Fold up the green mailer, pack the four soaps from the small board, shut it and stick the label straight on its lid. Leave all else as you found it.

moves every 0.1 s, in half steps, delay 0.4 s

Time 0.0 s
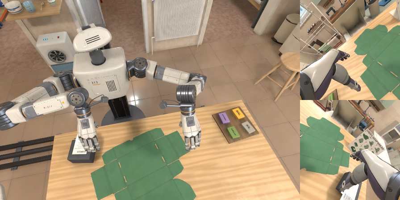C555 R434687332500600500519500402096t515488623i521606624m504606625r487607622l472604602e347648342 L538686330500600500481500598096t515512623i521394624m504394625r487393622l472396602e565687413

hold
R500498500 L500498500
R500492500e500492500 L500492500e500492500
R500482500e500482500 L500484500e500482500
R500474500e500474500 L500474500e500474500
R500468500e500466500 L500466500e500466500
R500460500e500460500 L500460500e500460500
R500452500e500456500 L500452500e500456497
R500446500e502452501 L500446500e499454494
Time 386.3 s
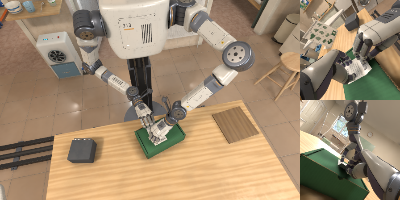C555 R500715359535570438533429437000t515542624i521553625m504553625r488552621l473551609e408682449 L507715346500600500589500546036t515479624i521427625m504427626r487427622l472425609e583608375

R497502498
hold
hold
hold
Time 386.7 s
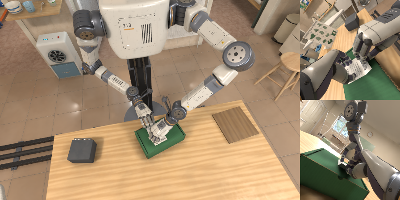C555 R500715359535570438533429437000t515541624i521553625m504553625r488552621l473551609e408682449 L507715346500600500589500546036t515479624i521427625m504427626r487427622l472425609e583608375

Rm500498499r500498499 L500514500
L500526500
L500528500
L504524501
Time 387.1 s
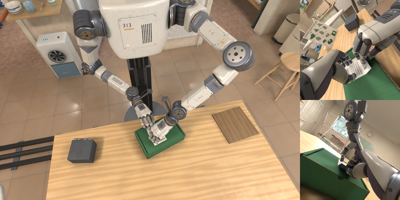C555 R500715359535570438533429437000t515541624i521553625m504553625r488552621l473551609e408682449 L507715346500600500589500546036t515479624i521427625m504427626r487427622l472425609e583608375

hold
R501500498 L506524502
hold
Li500500501m500498501
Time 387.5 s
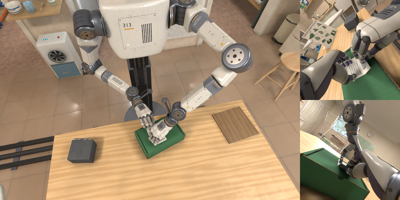C555 R500715359534570438533429438000t515541624i521553625m504553625r488552621l473551609e408682449 L507717346500600500589500546037t515480624i521427625m504429625r487427622l472425609e583610375

Rr500497498
Rt500504499i500497499m500499500r500499499 Lm500497501
R501498498t501500500i500500501m500499500r500500501
R500496497t500498500i500503500m500502500r500503501l500502500 Lt500498500
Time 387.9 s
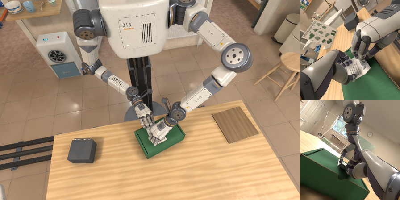C555 R500715359534570438533429438000t515541624i521553625m504553625r488552621l473551609e408682449 L507717346500600500589500546037t515480624i521427625m504429625r487427622l472425609e583610375

R500494497t500496500i500505500m500505500r500505500l500505500
R500492500t500490500i500510500m500511500r500507499l499513500
R499492502t500490499i500509500r500509500l500512500 Lm499497501
R494492508t500492499i500506500r500508501l499509500
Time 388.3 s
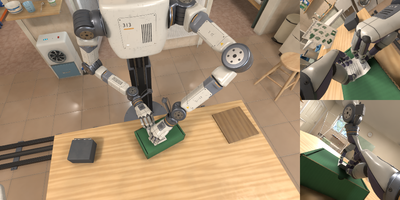C555 R500715359535570438533429438000t515539624i521553625m504553625r488553621l473552609e408682449 L507717346500600500589500546037t515479624i521428626m504428625r487427622l472425609e583610375

R490492517l500504500 Lm499496501
R485494531t500497499m500501500l500502500
R481496543 Lt498499501m500497502
R466492550t500499499 Lt496499501
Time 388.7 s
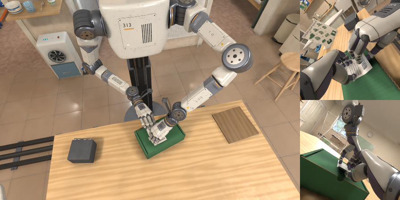C555 R500714359535570438532429438021t515528624i521563625m504564625r488563621l473565609e408682450 L507717346499600500589501546037t515479624i521427626m504428625r487427622l472425609e583610375

R444480553t500500499 Lt493500501i499500500
R423472531t500502500 Lt492501500
R414468492t500503501 Lt491502500
R412466465 Lt491502500
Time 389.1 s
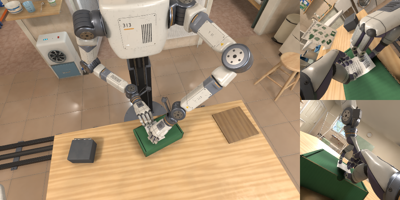C555 R496713366535570438532429438024t515526624i521564625m504565625r488565622l473567609e402679453 L506717346499600500589501546035t520477625i521427626m504427625r487427622l472425609e583611375

R410466457 Lt491502500
R429472465 Lt490502500
R465486480 Lt490503499m501499501
Li500500499
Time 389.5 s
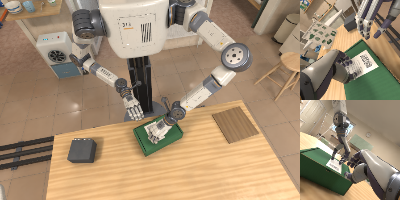C555 R479706367535570438533429438021t515528624i521564625m504565625r488565622l473567609e387670456 L506717347500600500589501546035t518477625i521428626m504427625r487427622l472425609e583611375

Lt491503500
Lt492503500m500498502
Lt495502500i500499500m500498501
Lt499497499i500502500m500501500
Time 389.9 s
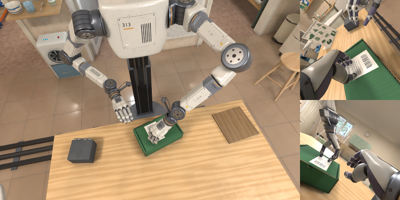C555 R470702363535570438532429438021t515529625i521564625m504565625r488565622l473567609e379666454 L506717346500600500589501546035t515478624i521428625m504427625r487427622l472425609e583611375

R502504494 Lt500495499i500503500
R501504491 Lt501493499i500504500m500502500
Lt501491499i500504500m499503500
R501502496 Lt500491499
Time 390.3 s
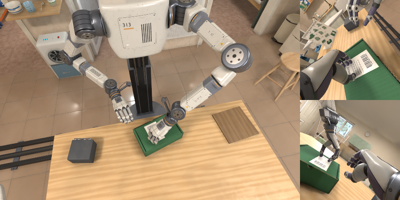C555 R470702363535570438532429438021t515529625i521564625m504565625r488565622l473567609e379666454 L506717346500600500589500546035t515477624i521428625m505427624r487427622l472425609e583611375

Lt500492499
Lt500496500
L510522497t499501501i499502500m500499501
L510506497t499502501
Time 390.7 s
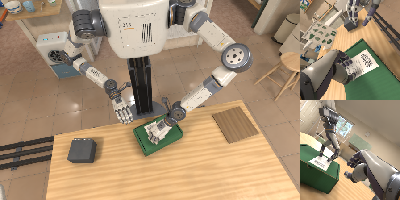C555 R470702363535570438532429438021t515529625i521564625m504565625r488565622l473567609e380666454 L507717346499600500589501546031t516474623i522428625m504429624r487427622l472425609e583611375

L507488500t499503501i499501500
L491474516501500498500t499504500
L472468539500502500500t500505500i500498500m500499500
L460478565
L461492578
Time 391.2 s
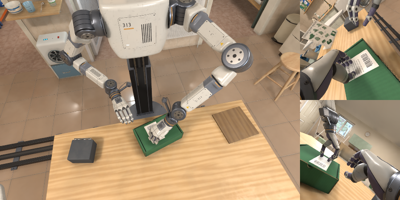C555 R470703363535570438532429437021t515529625i521564625m504565625r488565622l473567609e380666454 L507717346500600500589500546029t516473624i521429625m504428625r487427622l472425609e584610375

L471508560
L485522534
L492528514
L496530505
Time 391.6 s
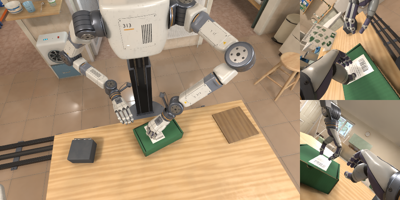C555 R470702363535570438532429437021t515529625i521564625m504565625r488565622l473567609e380666454 L502712355500600500589500545036t515478624i521428625m504428625r487427622l472425609e587613378

L499526502
L500520500
L503516500
hold
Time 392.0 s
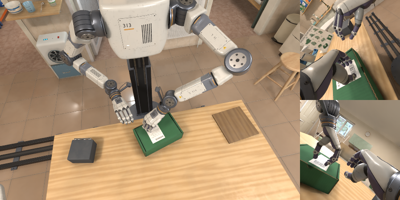C555 R470703362535571438533429437021t515529625i521564625m504565625r488565622l473567609e380666454 L498716362500600500589500545036t515479624i521427625m504427625r487427622l472425609e587621380

hold
R482496494t500489500i500512500m500511500r500510500l500511500e479488492 L503496500t499513501i501486501m500486501r500488500l500488500e496486495
R463488493t500477500i500523501m500518501r500522500l499522500 L507474500t499528500i501474500m501470500r500480500l500479497e504470495
R453486493t500474500i500526500m500522501r500527500l499522499 L526442502t500526499i501471498m501471499r500483500l500482496
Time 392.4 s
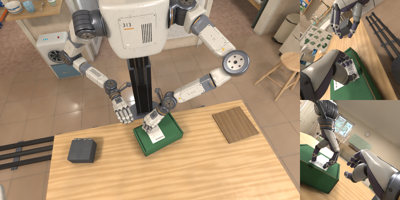C555 R470702363535570438533429438021t515529625i521564625m504565625r488565622l473567609e380666454 L498718362500600500589500545036t515479624i521428625m504428624r487427622l472425609e587622380

R455486494m500518500l501513498 L554422507t500512499i500488499m500488499r500488499
R456484495m500511499 L588430515t501500500i499500500m500501500
R455484494l501502499 L610450519i499505501r500497500l501500500
R455486494l500501500 L620462519m500503501l501501501
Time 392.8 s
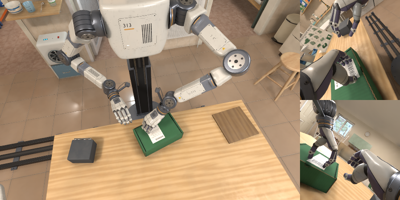C555 R465701362535571438533429437052t515513625i521581626m504579626r488581622l472584610e374662452 L499714362500600500589500545076t514498625i522408626m504407626r487411622l472408608e589616380

R456488493 L620464516t500499500
R462490494l500501500 L599470513l500499500e546438566
R471492496l499502499 L575478510e543472563
R477492498 L563482509e543492566
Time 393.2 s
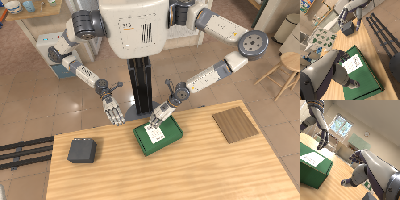C555 R456698361535571438533429437078t515500625i521593625m504593625r488594622l473592608e366654450 L517701365500600499589500545085t515503624i521404625m504403625r487403622l472403606e603599391

R480492497 L559482508e539498566
R487498498 L536490504e524502542
L513496502e507504515
Le500500500
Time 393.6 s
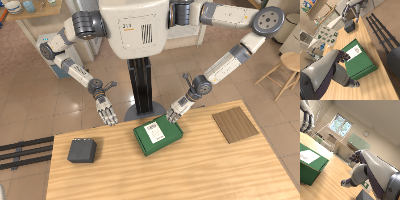C555 R449696359535571438532429437078t515500625i521593625m504593625r488594622l473593608e360647448 L536695368500600500589500545083t515502624i521404625m504404626r487403622l473403606e613591406

hold
R500500500
hold
hold
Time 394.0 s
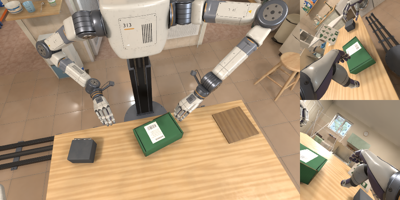C555 R446695359535571438533429437078t515500625i521593625m504593625r488594622l473592608e359646447 L543693369500600500589500545083t515503624i521404625m504404626r487403622l473403606e616591411

hold
hold
hold
hold
